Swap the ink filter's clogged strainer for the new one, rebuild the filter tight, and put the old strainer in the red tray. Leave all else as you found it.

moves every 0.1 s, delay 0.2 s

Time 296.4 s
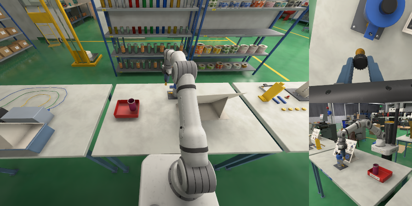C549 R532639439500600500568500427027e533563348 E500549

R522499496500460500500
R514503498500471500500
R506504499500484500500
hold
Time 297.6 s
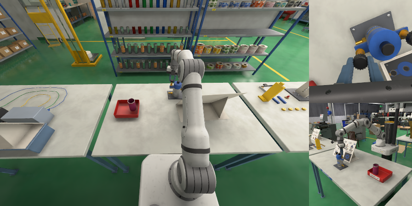C549 R540642437500600500596500473027e538562347 E500549

R500507500
hold
R500501499
hold
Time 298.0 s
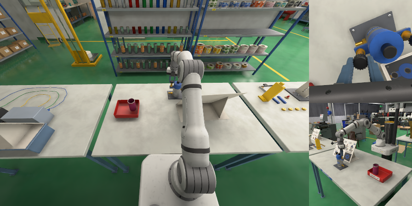C549 R540644437500600500596500473027e538562347 E500549

hold
R500501499500522500500
R500502499500545500500
R500502499500555500500
R500501499499557500500
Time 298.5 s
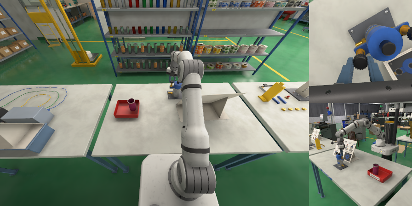C549 R540644437500600500583500444027e538562347 E500549

R500501499499557500500
R500502499500556500500
R500502499500556500500
R500502499499556501500
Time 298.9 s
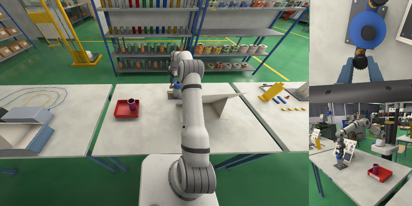C549 R540644437500600500504500400027e538562347 E500549

R500502499499556501500
R500501499499556500500
R500501499499556500500
R500501499499556501500
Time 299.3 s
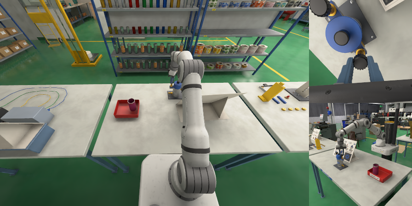C549 R540644437500600500437501422027e538562347 E500549

R500501499499556501500
R500501499499555501500
R500501499499555501500
R500501499499556501500
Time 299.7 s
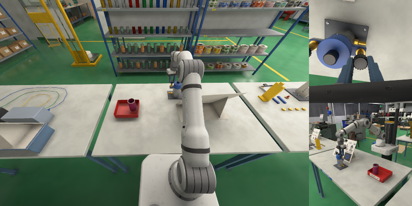C549 R540644437501600500400501493027e538562347 E500549

R500501499499556501500
R500501499500556501500
R500501499500556501500
R500501499500556501500
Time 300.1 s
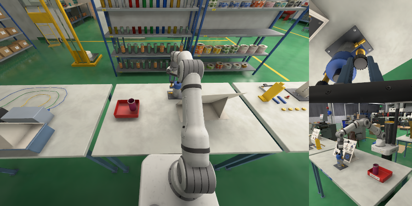C549 R540644437501600500435500576027e537562347 E500549

R500501499500555501500
R500501499500555501500
R500501499500556501500
R500501499500556501500
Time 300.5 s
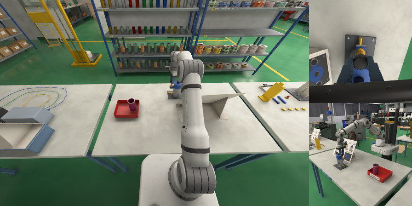C549 R540644437501600500501500600027e537562347 E500549

R500501499500556501500
R500501499500556500500
R500501499500556500500
R500501499499552501500
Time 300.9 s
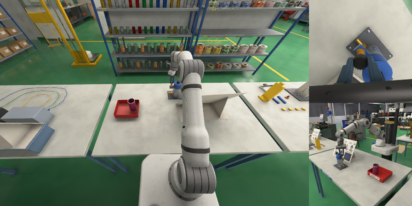C549 R540644437500600500575499566027e537562347 E500549

R500501499499532500500
R500501499500512500500
hold
hold
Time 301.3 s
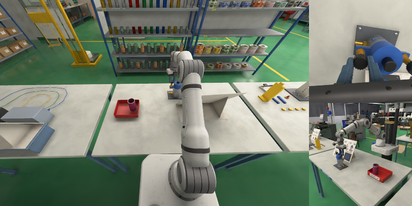C549 R540644437500600500598500522027e537562347 E500549

R500502499500476500514
R500501499500453500509
R500501499500444500500
R500500500500444500500
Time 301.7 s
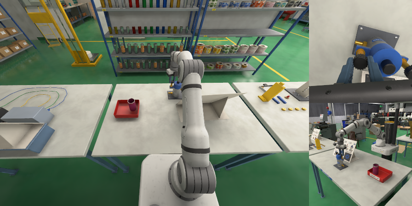C549 R540645437500600500579500561036e538562347 E500549

R500499500500444500500
R500500500500444500500
R500500500500445500500
R500499500500445500500
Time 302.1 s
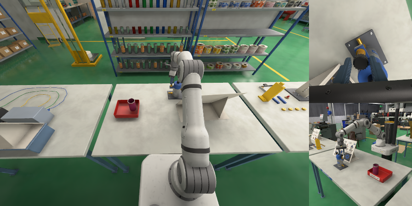C549 R540645437500600500508500600036e538563348 E500549

R500499500500444500500
R500500500501444500500
R500500499501445500500
R500499499500445500500
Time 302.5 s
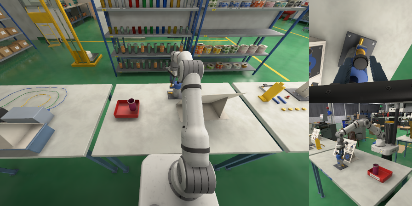C549 R540645437500600500433500574036e538562347 E500549

R500499500500444500500
R500500500500444500500
R501500500500444500500
R500499500500444500500
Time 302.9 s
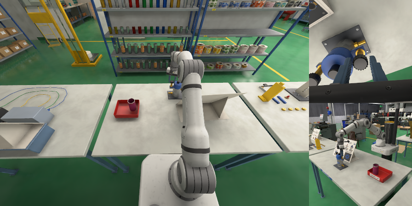C549 R540644437500600500401500511036e538562347 E500549

R500500500500445500500
R500500499501445500500
R500499499501444500500
R500499500500444500500
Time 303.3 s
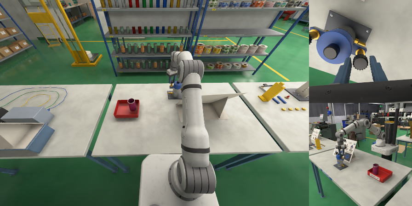C549 R540644437500600500432500427036e538562347 E500549

R500500500500445499500
R500500500501445500500
R500499500501444500500
R501499500500444500500
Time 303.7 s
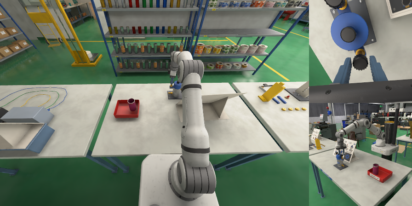C549 R540644437500600500497500400036e538562347 E500549

R500500500500444500500
R500500500501445500500
R500499499501445500500
R500499499500452500464
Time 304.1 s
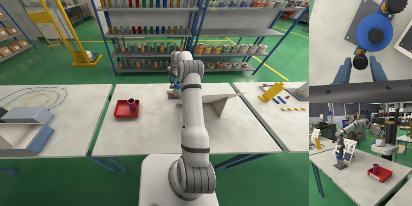C549 R540644437500600500578500438036e538562347 E500549

R500500500500490500500
R500500500500531500500
R500500500500552500500
R501499500500556500500
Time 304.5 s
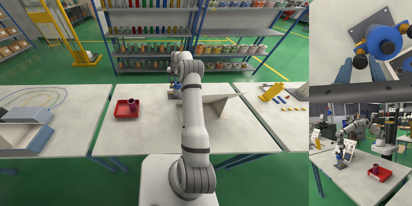C549 R540644437500600500583500444028e538562347 E500549

R501499499500556500500
R501499499499556500500
R501499499499556500500
R501499499499555500500
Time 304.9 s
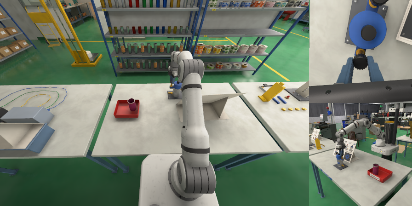C549 R540644437500600500514500401027e538562347 E500549

R501499499499555500500
R501499499499556500500
R501499499499556500500
R500499499499556500500
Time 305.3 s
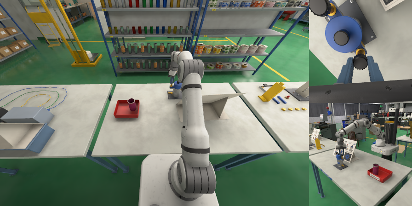C549 R540644437500600500429500429027e538562347 E500549

R500499499499556500500
R500499499499556501500
R500499499500555501500
R500499499500555501500
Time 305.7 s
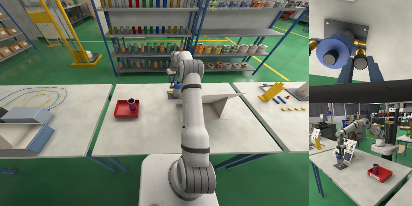C549 R540644437500600500400500494027e538562347 E500549

R500499499499556501500
R500499499499556501500
R500499499500556501500
R500499499500556500500
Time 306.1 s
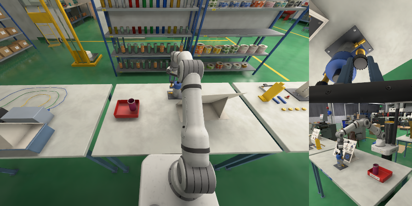C549 R540644437500600500435500576027e538563347 E500549

R500499499500556500500
R500499499500555500500
R500499499500555500500
R500499499500556500500
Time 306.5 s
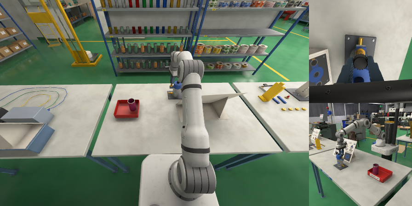C549 R540644437500600500502500600027e538562347 E500549

R500499499500556500500
R500499499500556500500
R500499499500555500500
R500499499500552500500
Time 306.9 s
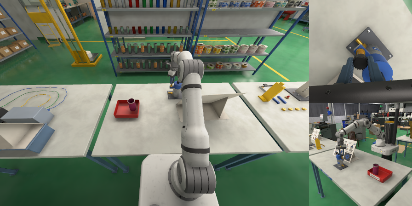C549 R540645437500600500581500558027e538562347 E500549

R500499500500533501500
R500499500500512501500
hold
hold
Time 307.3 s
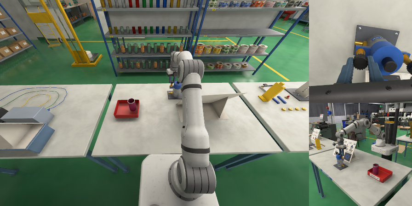C549 R540645437500600500597500523027e538562347 E500549

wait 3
R500498499
hold
hold
R500498500500477500515
R500498500500454500509
R500498499500445500500
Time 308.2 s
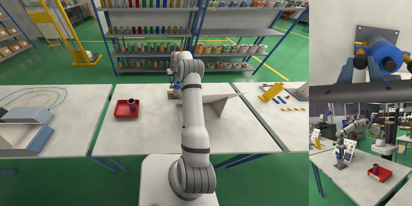C549 R540645437500600500594500535027e538562347 E500549

R500499499500445500500
R500501500500444500500
R500500500500444500500
R501500499500445500500
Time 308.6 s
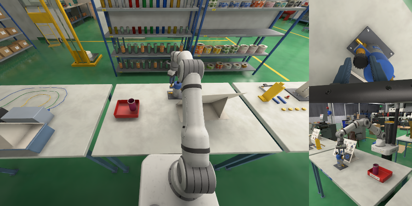C549 R540644437500600500548500588036e538562347 E500549

R500500499500445500500
R500500500500444500500
R500500500500444500500
R500500500500444500500
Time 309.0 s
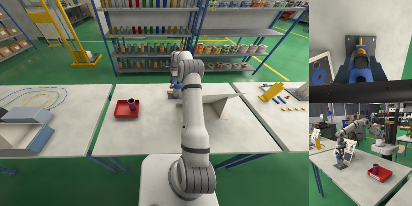C549 R540644437500600500468500595036e538562347 E500549

R500499500500445500500
R500499500500445500500
R500500499500444500500
R500500499501444500500
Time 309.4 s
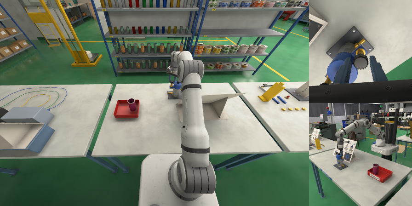C549 R540644437500600500405500531036e538563348 E500549

R500500500501444500500
R500499500500445500500
R500500500500445500500
R500500500500444500500
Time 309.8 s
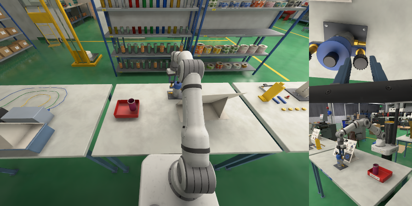C549 R540644437500600500408500460036e538562348 E500549

R500499499501444500500
R500499499501445500500
R501500500500445500500
R501500500500444499500
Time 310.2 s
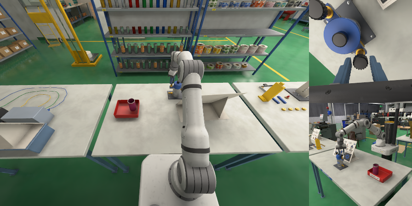C549 R540644437500600500477500403036e538562347 E500549

R500500500501444500500
R499499499501444500500
R500499500500445500500
R500500500500445500500
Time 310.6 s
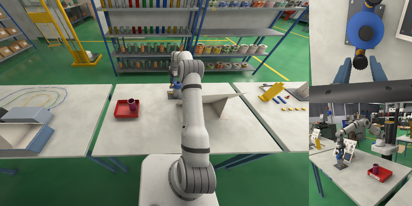C549 R540644437500600500547500412036e538562347 E500549

R500500500500452500464
R500499499501490500500
R500500500500531500500
R500500500500552500500
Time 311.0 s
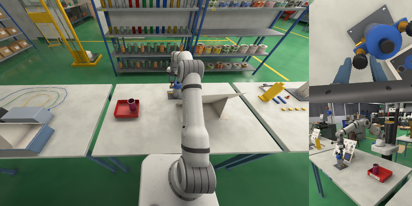C549 R540644437500600500591500458036e538562347 E500549

R501500500500556500500
R501500500500556500500
R501500500499556500500
R502500500499556500500
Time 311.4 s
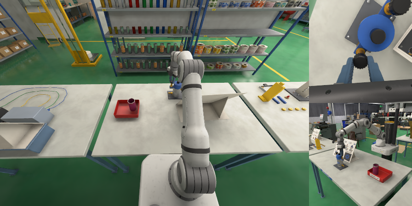C549 R540644437500600500544500410027e538562347 E500549

R502500499499555500500
R502500499499555500500
R502500499499556500500
R501500499499556500500
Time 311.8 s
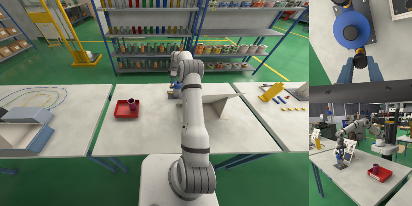C549 R540644437500600500464500407027e538562347 E500549

R501500499499556500500
R501500498499556500500
R501500498499556501500
R501500498499555501500
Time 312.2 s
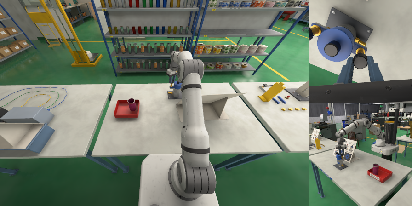C549 R540644438501600501404501474027e538562347 E500549

R501500498499555501500
R500500498499556501500
R500500498499556501500
R500500498499556501500
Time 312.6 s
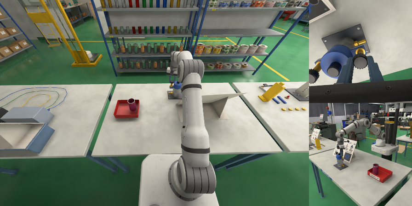C549 R540644437501600501415500553027e538562347 E500549

R500500499499556501500
R500500499500555501500
R500500499500555501500
R500500499500556500500
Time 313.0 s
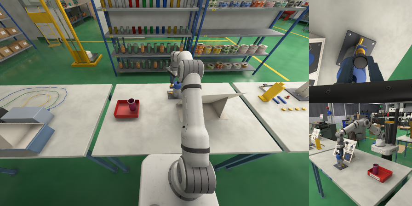C549 R540644437500600500481500598027e538563347 E500549

R500500499500556500500
R500500499500556500500
R500500500500556500500
R500500500500555500500
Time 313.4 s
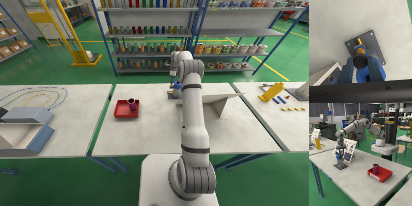C549 R540644437500600500560500580027e538562347 E500549

R500500500500551500500
R500500500500533501500
hold
R500500500500502500500
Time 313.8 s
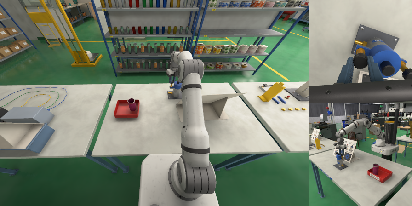C549 R540644437500600500597500525027e538562347 E500549

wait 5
R500501500
hold
hold
R500501500500477500515
R500501500500454500509
